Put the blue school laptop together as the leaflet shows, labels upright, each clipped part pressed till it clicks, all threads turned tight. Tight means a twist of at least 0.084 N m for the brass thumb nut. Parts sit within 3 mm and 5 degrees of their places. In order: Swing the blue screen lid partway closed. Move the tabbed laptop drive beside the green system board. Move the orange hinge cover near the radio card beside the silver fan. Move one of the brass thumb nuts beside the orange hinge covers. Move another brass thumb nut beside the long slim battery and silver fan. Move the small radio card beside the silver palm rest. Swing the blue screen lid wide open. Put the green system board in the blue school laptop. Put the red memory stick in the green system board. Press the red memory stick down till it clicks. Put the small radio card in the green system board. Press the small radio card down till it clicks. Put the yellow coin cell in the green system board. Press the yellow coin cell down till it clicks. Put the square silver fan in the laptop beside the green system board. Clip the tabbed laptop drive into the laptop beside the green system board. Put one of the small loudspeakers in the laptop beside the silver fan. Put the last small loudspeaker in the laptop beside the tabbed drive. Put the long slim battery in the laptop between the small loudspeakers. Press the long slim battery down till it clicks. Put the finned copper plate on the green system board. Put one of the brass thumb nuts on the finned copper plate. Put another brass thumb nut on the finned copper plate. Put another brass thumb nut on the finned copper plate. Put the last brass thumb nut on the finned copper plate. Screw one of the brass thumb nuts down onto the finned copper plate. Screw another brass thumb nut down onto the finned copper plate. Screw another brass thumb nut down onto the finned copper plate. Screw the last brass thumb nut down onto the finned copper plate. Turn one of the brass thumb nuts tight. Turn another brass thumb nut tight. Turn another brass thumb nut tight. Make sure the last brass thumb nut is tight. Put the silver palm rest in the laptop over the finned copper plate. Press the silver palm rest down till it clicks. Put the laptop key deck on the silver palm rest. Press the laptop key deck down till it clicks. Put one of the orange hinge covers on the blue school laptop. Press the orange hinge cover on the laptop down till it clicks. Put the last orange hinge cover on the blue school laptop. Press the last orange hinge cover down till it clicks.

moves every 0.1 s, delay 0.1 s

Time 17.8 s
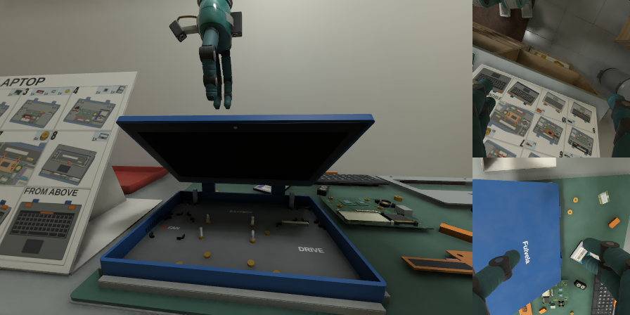C510 R490484329501600499509501600072t500455645i512544646m488544647e558435309 L401480266500600500403500474126t500575645i512426647m488426647e366453207

R487501551e465508502
R488501547
R490500536
R493501524
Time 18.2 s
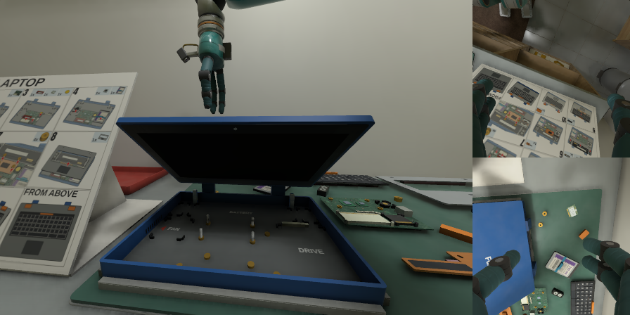C510 R484485350500600498510502600072t500455645i512544646m488544647e543440309 L401481266500600500403500474126t500575645i512426647m488426647e366453207

R497500512
hold
hold
R499500500
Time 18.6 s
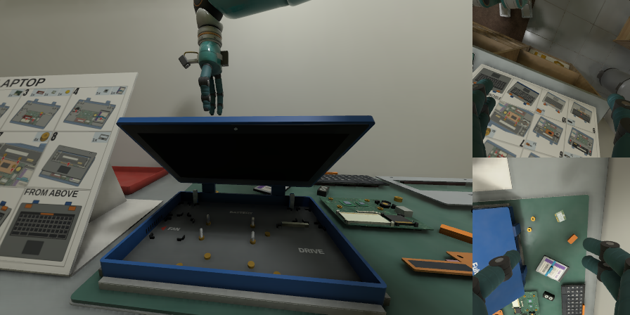C510 R483485355500600499510501600072t500455645i512544646m488544647e539441309 L401481266500600500403500474126t500575645i512426647m488426647e366453207

hold
R500499500t500503495i500496494m500496494
R504496499500501500500t500508491i500488484m500488484
R509496498500503500500t500511486i500488485m500489485
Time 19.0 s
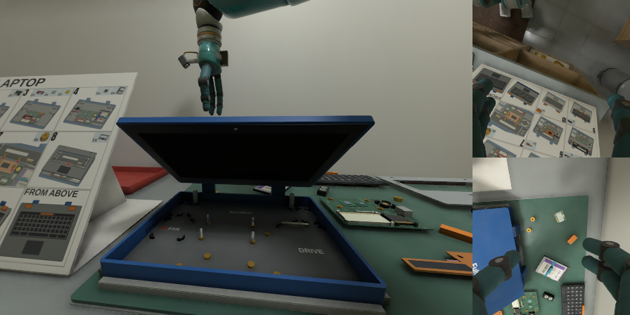C510 R483485355500600499510501600066t500457643i512540643m488540643e540441309 L401481266500600500403500474126t500575645i512426647m488426647e366453207

R519511497500508500500t500511488i500490490m500490490
R529528495500512500500t500508493i500490497m500490497
R536537494500513499500i500489499m500489499e548509507
R537539493500514500500t500503500i500495500m500495500e547509503
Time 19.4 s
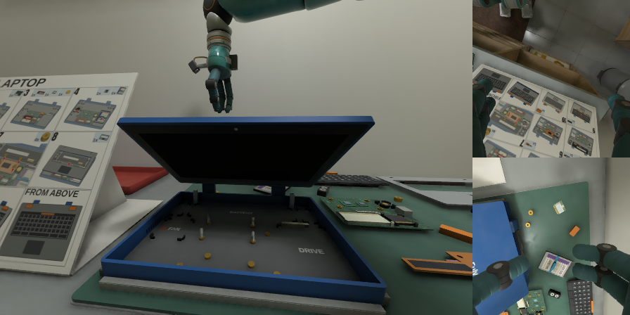C510 R493492353501600500523500597038t500471630i512526631m488526631e556443312 L401481266500600500403500474126t500575645i512426647m488426647e366453207

R537540492500515500500t500505500i500495500m500495500e544510501
R537540493499515500500t500508500e541512499
R537538494499514500500t500506498i500497499m500497499
R537539493500514500500t500501500i500499500m500499500
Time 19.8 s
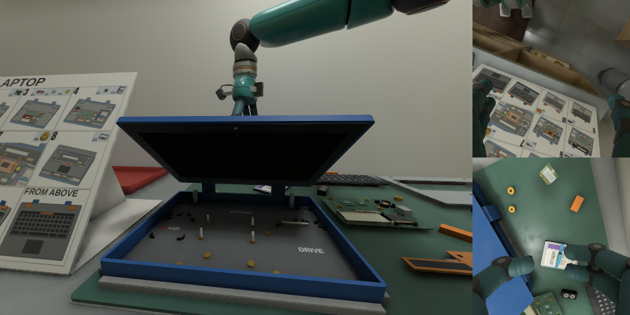C510 R509509350501600499544500590026t500477630i512520630m488520631e574447312 L401480266500600500403500474126t500575645i512426647m488426647e366453207

R534538493500513500500t500501499i500498499m500497499
R530536495500511500500t500507497i500493497m500492497
R519530497500507500500t500501500i500499500m500499500
R508521499500503500500t500505499i500497499m500497499
